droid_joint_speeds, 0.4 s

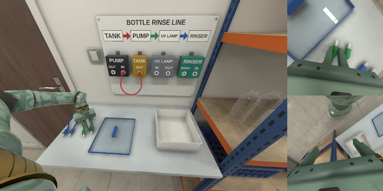R joints 138 41 -82 115 -96 135 -148, 309 -161 1274, 0 0 -100, 0 100 0, 110. L joints 104 84 -128 82 -91 86 -158, 330 531 861, -19 -31 -93, -85 52 0, 17. Torso joints 333. Base. Head 29 34. Camera 145 42 1388, 72 39 -57, 48 -88 0

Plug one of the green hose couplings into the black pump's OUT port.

[0.00, 0.00, 0.00, 0.00, 0.00, 0.00, 0.00, 0.00, 0.24, 0.21, 0.18, 0.22, -0.38, 0.39, 0.24, 1.00, 0.000, 0.000, 0.000, 0.000, 0.00, 0.00]
